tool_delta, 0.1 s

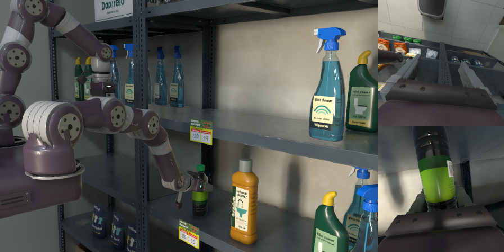R 59 466 1406, 50 36 79, -85 0 53, 58. L -312 174 1326, 0 100 0, -67 0 74, 94. Camera 578, 0 16 99, 100 -1 0

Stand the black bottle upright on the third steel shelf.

R499500500500500500491 L501500500500500500500
